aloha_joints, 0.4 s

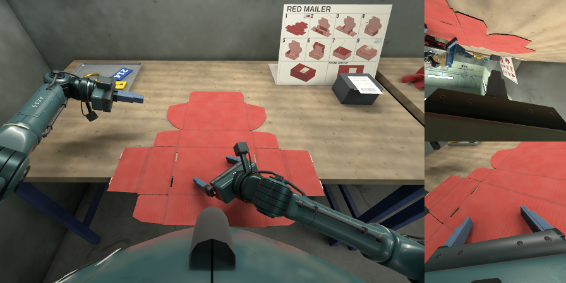R joints 24 34 -62 122 5 -52 39, 422 -6 798, 66 52 -55, 62 -79 0, 106. L joints 59 29 -33 35 -66 87 -92, 623 226 893, 16 -93 -32, 99 16 2, 0. Torso joints 339. Base. Head 0 48. Camera 108 0 1265, 67 0 -74, 0 -100 0
[1.025, 0.506, -0.573, 0.614, -1.153, 1.518, -1.608, 0.00, 0.412, 0.589, -1.078, 2.128, 0.085, -0.914, 0.679, 0.97, 0.339, 0.000, 0.000, 0.000, -0.001, 0.837]

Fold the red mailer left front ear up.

[1.047, 0.480, -0.582, 0.566, -1.163, 1.516, -1.626, 0.00, 0.394, 0.588, -1.082, 2.121, 0.046, -0.900, 0.679, 0.97, 0.338, 0.000, 0.000, 0.000, 0.000, 0.836]
